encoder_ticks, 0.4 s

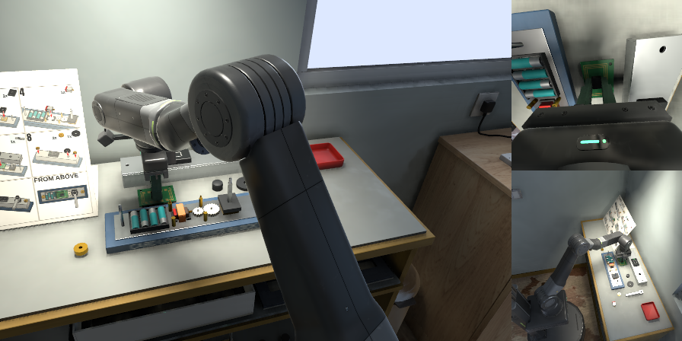R joints -25 49 55 0 75 -64, 660 213 29, 1 0 -100, 100 0 1, 17. Torso joints 333. Base. Camera -51 255 587, 76 -29 -58, -31 -95 7
1759,2610,2674,2047,2902,1315,17,333,0,0,2048

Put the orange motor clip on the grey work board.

1759,2613,2675,2047,2899,1315,50,333,0,0,2048
